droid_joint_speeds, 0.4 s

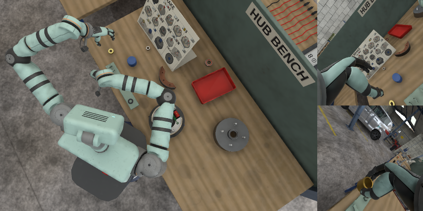R joints 104 8 -64 95 95 -78 53, 324 238 180, 0 0 -100, 18 98 0, 27, tips 13 19 104, 20 59 105, 5 59 105. L joints 107 92 -65 111 130 -85 43, 482 249 332, 0 0 -100, -87 50 0, 56, tips 13 -5 105, 20 -73 105, 5 -74 106. Torso joints 201. Base. Camera 177 -212 1235, 16 9 -98, 49 -87 0

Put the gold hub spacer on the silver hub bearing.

[-0.01, 0.06, 0.01, 0.10, -0.01, 0.00, 0.04, 0.84, 0.000, 0.000, 0.000, 0.000, 0.000, 0.000, 0.000, 0.000, 0.000, 0.05, -0.05, 0.00, 0.03, -0.02, -0.04, 0.10, 0.30, 0.000, 0.000, 0.000, 0.000, 0.000, 0.000, 0.000, 0.000, 0.000, 0.000, -0.029, -0.066, -0.158]
